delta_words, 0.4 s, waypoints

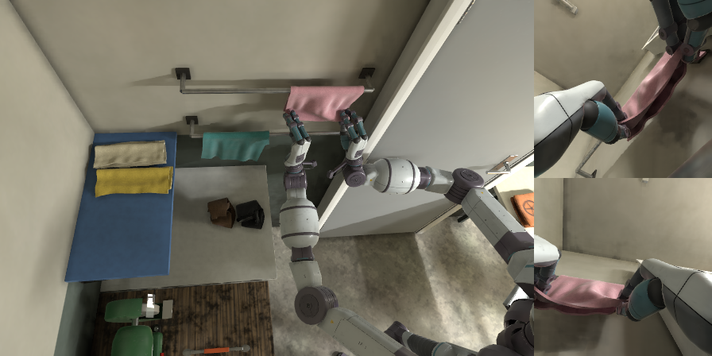R 344 855 739, -43 -48 77, 24 -88 -41, 0, tips 21 48 154, 30 65 155, 5 61 155. L 152 855 720, -38 -46 80, -20 89 42, 0, tips 21 -46 154, 31 -64 155, 5 -59 154. Base. Camera 2227, 7 87 48, 100 -8 0

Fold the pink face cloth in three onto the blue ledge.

R down 1t503530488i498479491m502491495 L left 1 down 2 open 1t503468487i498522490m502508495 B500500500
